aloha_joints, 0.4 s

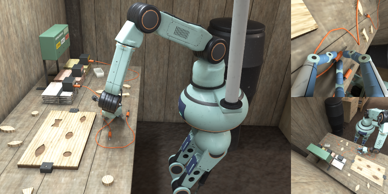R joints -28 55 101 127 -61 41, 425 46 839, 2 -75 -66, -85 -36 38, 19, tips 0 -16 146, 15 9 147, -15 9 146. Torso joints 310. Base. Camera 314 1182 1529, -3 -88 -47, -100 2 3
[-0.484, 0.952, 1.770, 2.214, -1.062, 0.708, 0.13, 0.000, -0.016, 0.146, 0.015, 0.009, 0.147, -0.015, 0.009, 0.146, 0.310, 0.000, 0.000, 0.000]

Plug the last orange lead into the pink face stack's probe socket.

[-0.482, 0.955, 1.768, 2.215, -1.062, 0.705, 0.01, 0.000, -0.008, 0.147, 0.016, 0.009, 0.147, -0.009, 0.005, 0.146, 0.310, 0.000, 0.000, 0.000]
